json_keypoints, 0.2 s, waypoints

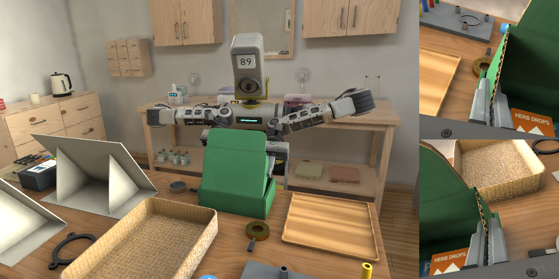R 461 -78 149, 84 -9 -53, -11 -99 -1, 2. L 478 128 130, 89 -5 -45, -5 -100 1, 2. Base. Camera 1303 232 559, -88 -31 -35, -31 95 -6
{"right": {"points": [360.3, -67.4, 212.6, 462.7, -67.2, 149.0, 460.2, -89.1, 148.7]}, "left": {"points": [371.0, 134.2, 184.1, 477.3, 116.6, 130.0, 478.5, 138.6, 129.7]}, "base": [0.0, 0.0, 0.000]}

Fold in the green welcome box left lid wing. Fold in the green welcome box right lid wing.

{"right": {"points": [360.0, -67.5, 211.9, 463.6, -56.3, 148.5, 458.6, -100.1, 147.9]}, "left": {"points": [371.0, 134.1, 183.3, 477.3, 117.5, 129.2, 478.4, 137.6, 128.9]}, "base": [-0.1, 0.0, 0.000]}
